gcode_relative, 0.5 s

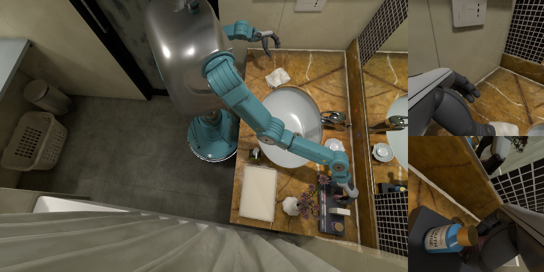R 358 -731 850, -31 -24 -92, 51 -86 5, 17, tips 14 27 124, 21 61 126, 4 56 126. L 421 32 964, 31 -61 -73, -86 -50 6, 55, tips 15 -12 125, 21 -82 126, 5 -81 125. Base. Camera -90 -622 1880, 0 36 -93, 93 -35 -13

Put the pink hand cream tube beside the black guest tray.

T1 G91 G1 X2.5 Y0.9 Z11.2 A0.0 B0.0 C0.0 S42.7
T1 M100 (thumb) 0.7 -14.0 0.2
T1 M100 (index) 0.2 16.2 -0.6
T1 M100 (middle) -0.2 17.8 -0.6
T2 G91 G1 X0.0 Y0.0 Z0.0 A0.0 B0.0 C0.0 S54.9
